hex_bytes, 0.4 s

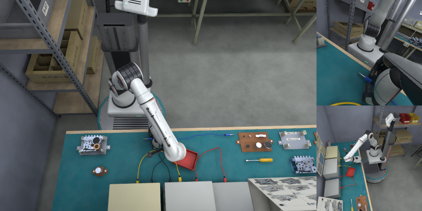R -27 1164 346, -27 96 2, -24 -8 97, 9, tips 24 45 155, 25 89 157, 9 62 105, -14 57 94, -30 56 85. Base. Camera 1164, 1 90 44, 100 -1 0

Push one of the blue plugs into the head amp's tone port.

7F47FE819800800800FE08068197FA8107C1804800800800800800800800800800800800800
